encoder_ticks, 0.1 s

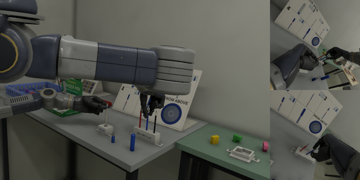R joints 38 86 -95 88 51 -59 62, 611 -147 969, 8 4 -100, 100 0 8, 4, tips 15 33 124, 16 60 125, 6 44 73, -10 40 65, -21 39 59. L joints 58 16 -72 94 80 -33 26, 529 11 970, 13 -99 -9, -99 -14 7, 0, tips 15 -38 124, 16 -54 126, 6 -45 64, -10 -42 58, -21 -41 52. Torso joints 590. Base. Camera -84 -656 1248, 75 63 -22, 66 -75 8
2483,3031,965,3051,2632,1375,2759,4,15,33,124,16,60,125,6,44,73,-10,40,65,-21,39,59,2706,2225,1234,3113,2955,1669,2343,0,15,-38,124,16,-54,126,6,-45,64,-10,-42,58,-21,-41,52,590,0,0,2048

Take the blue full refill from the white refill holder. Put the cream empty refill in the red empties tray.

2485,3031,965,3049,2634,1377,2755,4,15,34,124,16,61,126,6,44,74,-10,40,66,-21,39,59,2706,2226,1234,3113,2955,1670,2343,0,16,-45,122,17,-47,124,6,-45,64,-10,-41,59,-21,-41,52,590,0,0,2048
